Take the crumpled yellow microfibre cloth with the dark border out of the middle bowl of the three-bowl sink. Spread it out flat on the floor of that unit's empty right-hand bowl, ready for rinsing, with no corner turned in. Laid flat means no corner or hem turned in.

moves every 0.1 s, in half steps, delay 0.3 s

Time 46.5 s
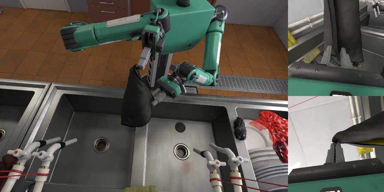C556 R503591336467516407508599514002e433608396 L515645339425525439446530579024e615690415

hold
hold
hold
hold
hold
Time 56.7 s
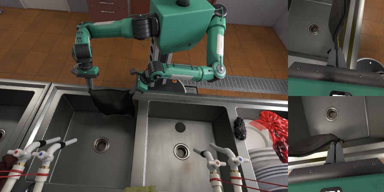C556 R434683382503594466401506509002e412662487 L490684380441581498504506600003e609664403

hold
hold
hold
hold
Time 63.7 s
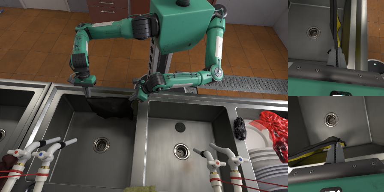C556 R430694370504592461401509513002e410662481 L489694372434575500508507599003e610672406

R507544444493504499500 L500520470499486507500
R510544445494504497500 L500520470499488507500
R510546445495504496500 L502520470499488507500
R510548445495504498500 L503520471501488506500
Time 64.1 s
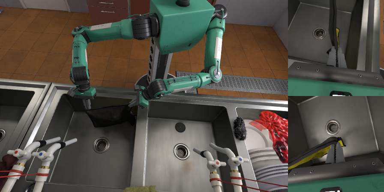C556 R430703359503591458402511516002e409661474 L489698366430572494499507600003e610675407

R511548444495504498500e491466435 L503520471502488508500e498510505
R511546444495504498500e491446428 L503520471499488507500e502498499
R513546448496504497500e493434418 L503520471499490507500e502490495
R518548448496504497500e500434410 L504520473498490505500e497496499
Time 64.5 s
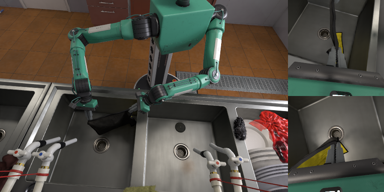C556 R432715345504589455403514518002e407655459 L489704358427567488489506599003e610679409

R521550449497504499500e508442403 L504520473500490504500e493504504
R522548448497504499500e516452401 L505520475500492504500e494498501
R524548451497504499500 L505518475500492504500e497488495
R522544452495504498500 L504516478500492504500e496484493
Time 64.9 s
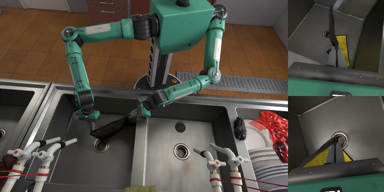C556 R435726333504588452403515521002e407642441 L489709352426564482481505598003e610678409

R518538461 L504514482500494504500e495488496
R515526472e520498447 L504508487499496503500e494490497
R507512487 L503504494e495494498
R502504499
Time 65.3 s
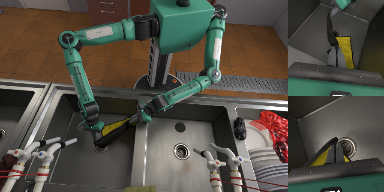C556 R439735324504587450404517522003e410638427 L489713347425563479477504597003e610677408

hold
R501496502
hold
hold
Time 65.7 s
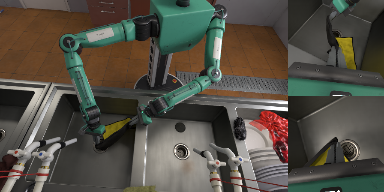C556 R441738321504587450404517522003e413638421 L489714345425562478476504597003e610675407

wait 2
R497490511 L501494506497502499500
R491482521503498501500 L503494510493506495500
R486472534504496503500 L503492514486512491500
R482466543504496503500 L502490517485514490500
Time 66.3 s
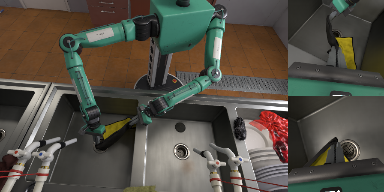C556 R441738321504587450404517522003e413638421 L490714345425562478476505597003e610675407

R479464547504496503500 L503490519485516488500
R479462547504496503500 L503490519484516486500
R481464546505496504500 L503492519482516487500
R483464545506496503500 L502490517483516489500
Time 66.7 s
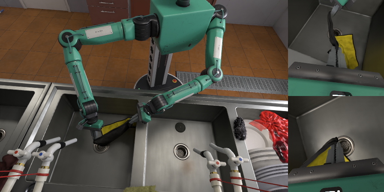C556 R437733328504588452403515520002e409638430 L489713348427565479485514598003e610673407

R485470537504496503500 L503494514488512490500
R490478528503496501500 L502494512492508493500
R495488516 L502496508494504497500
R498494505501500502500 L502496504497502499500
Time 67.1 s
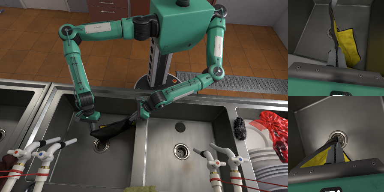C556 R433725338503590456402512517002e406638445 L490712351431570479499528596003e611669405

hold
hold
hold
hold
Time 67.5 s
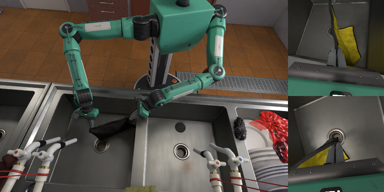C556 R432724340503590457402511516002e405638447 L490711352432570479501530595003e611669405

hold
R500486509 L501492506502502499500
R498472517501498502500 L501486511504502500500
R496456527 L500480518506504499500e498486496
R497444533504496503500 L500476522511504499500
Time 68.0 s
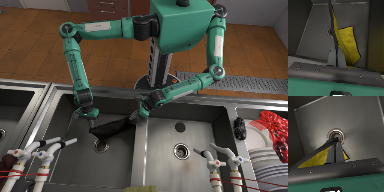C556 R432723340503590457402511516002e405638447 L490711352432570479501530596003e611669405

R496430540504494503500 L501468527513506500500
R496418547506494503500e498506553 L501464531515506499500
R494414553506494503500e500510556 L500464534517508498500
R497414556504494503500e503510553 L499464537520508499500
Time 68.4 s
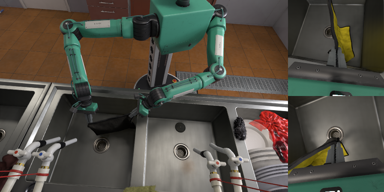C556 R431714346503591458401510514002e405639454 L489707355432572485504523597003e611666404

R501418558504496503500e504506550 L501468540520508499500
R503418562e505506554 L500470543520508499500
R506420563501498502500e507506553 L500470547521510498500
R507424564e509504552 L501472549522510500500
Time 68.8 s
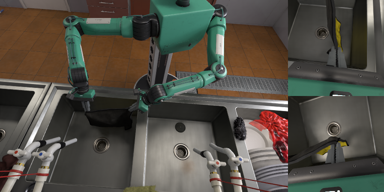C556 R430696356503592461401508510002e405640466 L489700362432574498509511599003e611664403

R508438559503498501500e507506544 L503478544520508499500
R511446551e506506533 L503482537517506498500
R508462537 L501488529513504500500
R505472527500500500500 L499490521509504500500
